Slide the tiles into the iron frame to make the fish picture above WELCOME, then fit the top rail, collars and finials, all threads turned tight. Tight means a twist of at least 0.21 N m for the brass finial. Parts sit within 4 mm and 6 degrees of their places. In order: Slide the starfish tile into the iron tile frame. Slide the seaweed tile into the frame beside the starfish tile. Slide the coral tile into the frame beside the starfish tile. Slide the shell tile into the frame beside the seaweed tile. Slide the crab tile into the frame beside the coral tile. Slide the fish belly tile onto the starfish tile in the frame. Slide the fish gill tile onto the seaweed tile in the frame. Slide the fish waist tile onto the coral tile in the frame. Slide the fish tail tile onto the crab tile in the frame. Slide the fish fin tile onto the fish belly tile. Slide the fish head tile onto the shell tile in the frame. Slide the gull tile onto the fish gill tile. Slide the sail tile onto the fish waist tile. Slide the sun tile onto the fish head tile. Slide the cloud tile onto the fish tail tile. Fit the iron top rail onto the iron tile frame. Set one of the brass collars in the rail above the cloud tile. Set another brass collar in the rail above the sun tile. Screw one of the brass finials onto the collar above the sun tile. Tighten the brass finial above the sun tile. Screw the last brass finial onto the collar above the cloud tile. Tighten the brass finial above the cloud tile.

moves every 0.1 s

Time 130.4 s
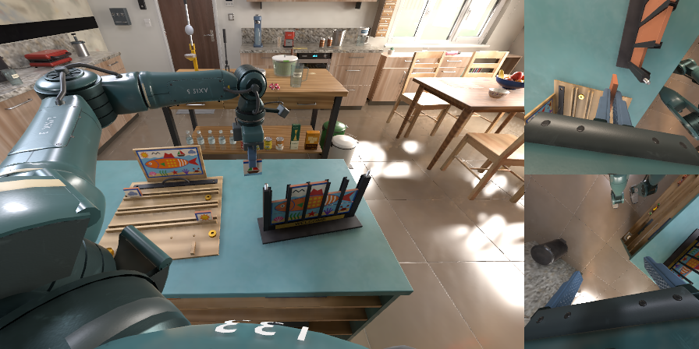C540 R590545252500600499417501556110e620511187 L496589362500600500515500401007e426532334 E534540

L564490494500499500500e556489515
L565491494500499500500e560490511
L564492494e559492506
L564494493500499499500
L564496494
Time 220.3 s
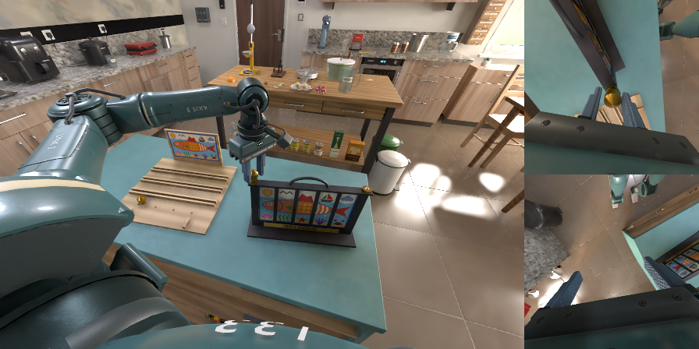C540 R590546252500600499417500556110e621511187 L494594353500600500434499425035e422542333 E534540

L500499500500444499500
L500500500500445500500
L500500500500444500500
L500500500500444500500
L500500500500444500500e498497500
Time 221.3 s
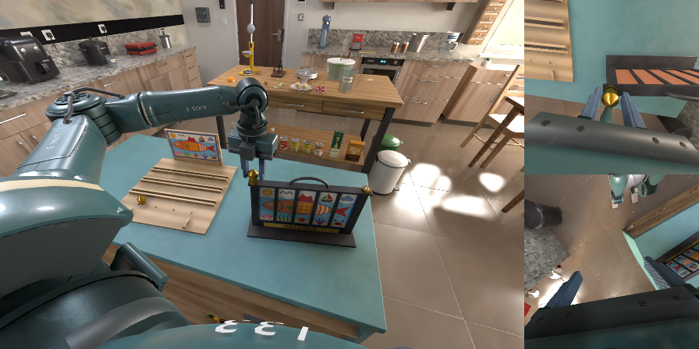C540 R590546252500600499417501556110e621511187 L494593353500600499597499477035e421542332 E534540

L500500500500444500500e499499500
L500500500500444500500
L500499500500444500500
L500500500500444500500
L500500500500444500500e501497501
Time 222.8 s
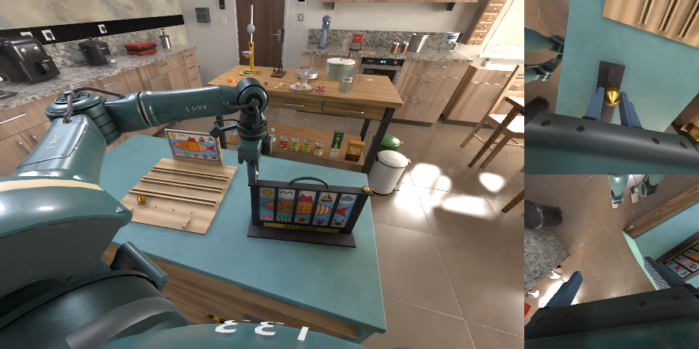C540 R590546252500600499417500556110e621511187 L494593353500600499517501599027e421542333 E534540

L500500501501532500500
L500500501500547500500
L500500501500552500500
L500500502500553500500
L501500502500554500500e501498501
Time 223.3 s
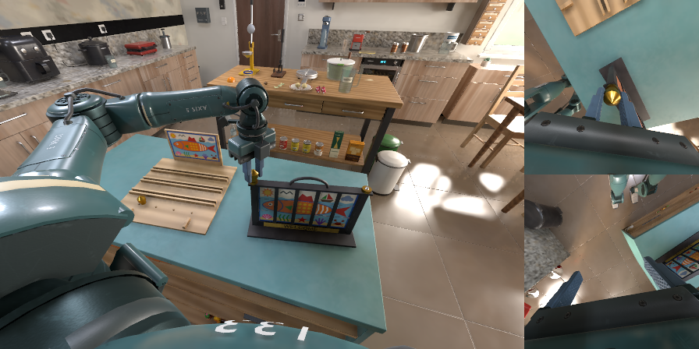C540 R590546252500600499417500556110e621511187 L493593353500600499582500558027e421542333 E534540

L501500502500554500500
L501500502500553500500
L501500502500553500500
L502500502500553499500
L502500502500553499500e501497501
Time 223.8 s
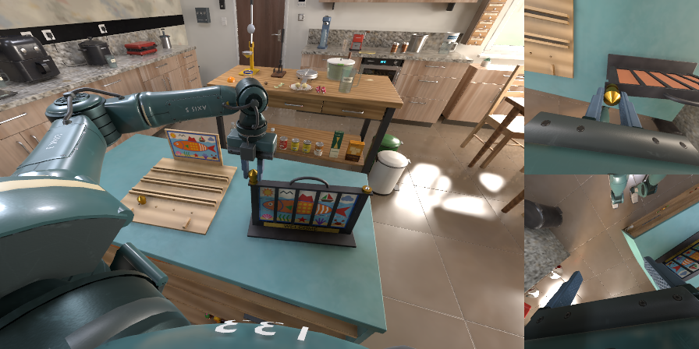C540 R590545252500600499417500556110e621511188 L493593353500600499594500466027e421542333 E534540

L503500502500553499500
L503500502500553499500
L503500502500553499500
L503500502500553499500
L504500501500553499500
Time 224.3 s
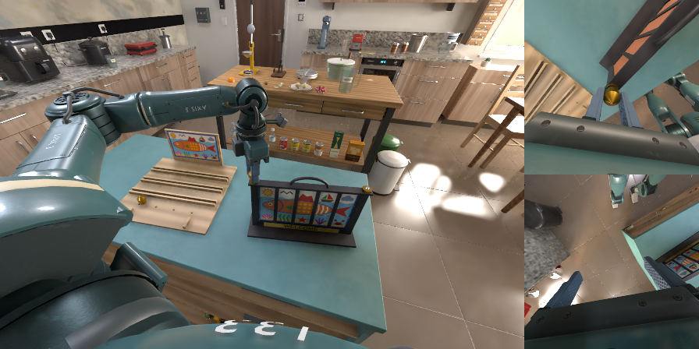C540 R590545252500600499417501556110e621511187 L493593353499600500525500403027e421542332 E534540

L504500501500553499500
L504500501500554499500e501497501
L504500500499553499500
L504500500499553499500
L504500500499553500500
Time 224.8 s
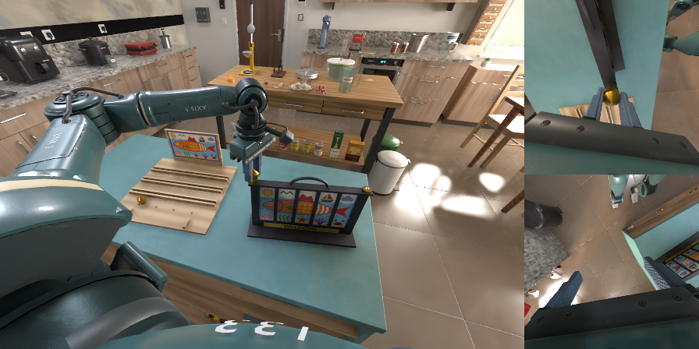C540 R590545252500600499417501556110e621511187 L493594353500600500434500424027e421542332 E534540

L503500499499554500500
L503500499500548500500
L503500499499538500500
L503500499499531500500
L503500499500528500500
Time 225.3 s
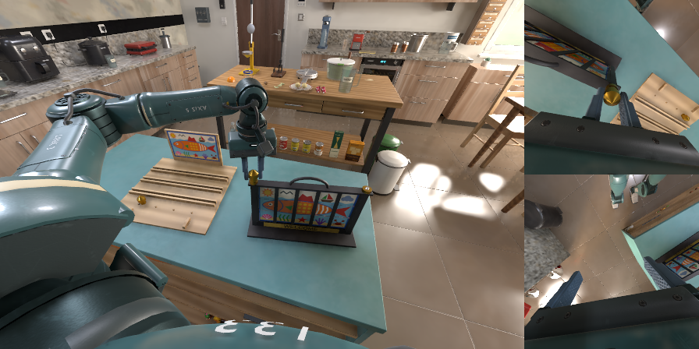C540 R590546252500600499417501556110e621511187 L493594354500600500400500492027e421542332 E534540

L502500499500528500500e501496501
L502500499500528500500
L502500499500523500500
hold
L502500500500505499500
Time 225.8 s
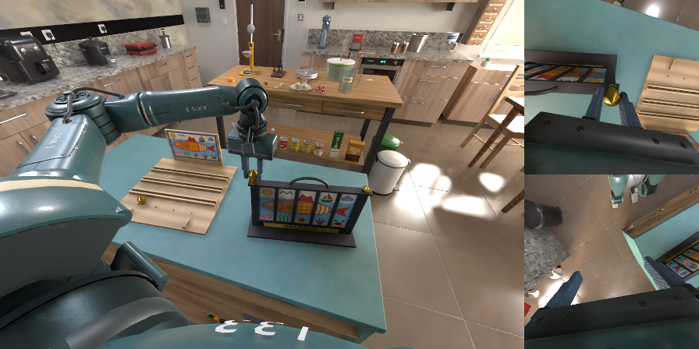C540 R590546252500600499417501556110e621511187 L493594353500600500404500529027e421542332 E534540

hold
hold
L502500500500510500500
L502500500500518500500
L502500499500522500500
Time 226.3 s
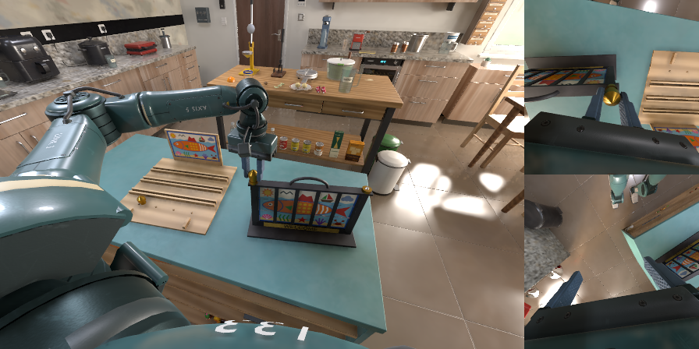C540 R590546252500600499417501556110e621511187 L493594354500600500409500541027e421542332 E534540

L501500499500521500500
L501500499500514500500
hold
hold
L501500500500502500512
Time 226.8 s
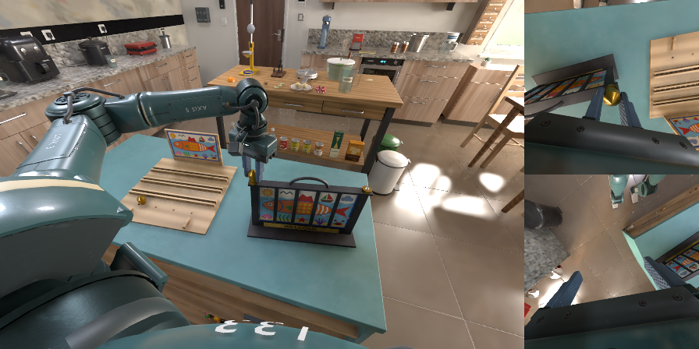C540 R590546252500600499417501556110e621511187 L493594353500600500418500557027e421542332 E534540

hold
hold
hold
L500498500
L500485500
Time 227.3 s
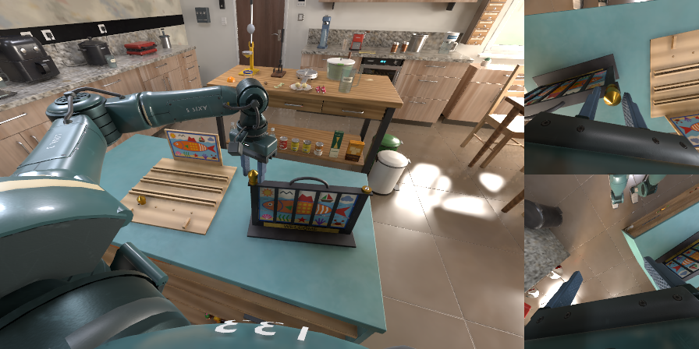C540 R590546252500600499417500556110e621511187 L493594353500600500419500558039e421542332 E534540

L499473500500498500504
L491472501500487500500
L480479504500474500500
L467489507499464500500
L457498509500458500500
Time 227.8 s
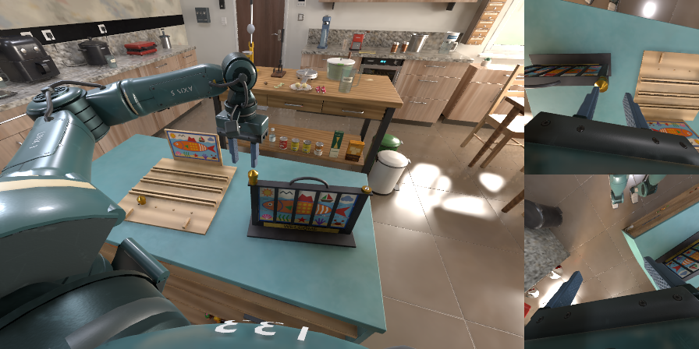C540 R590546252500600499417500556110e620511187 L486582355500600500404500529043e416539330 E534540

L450504510500455500500
L446507510500455500500
L444509511500455500500
L442512512500455501500
L441515513500455501500
